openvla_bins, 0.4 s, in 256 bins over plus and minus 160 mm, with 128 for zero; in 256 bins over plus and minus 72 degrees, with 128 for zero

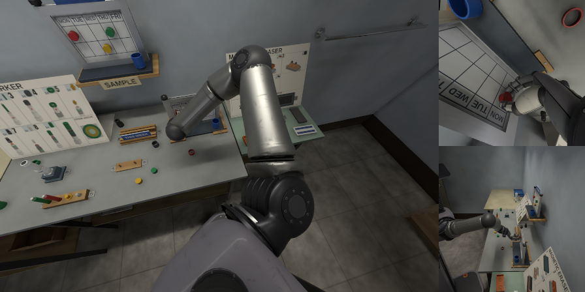R -185 -147 661, -21 -84 50, -17 54 82, 19, tips 13 23 105, 20 55 106, 5 55 106, -9 34 53. Base. Head -43 59. Camera 1411, 0 -52 -86

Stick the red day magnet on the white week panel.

128 127 128 128 128 128 56 128 125 128 128 129 128 128 130 129 128 128 128 128 128 128 128 128
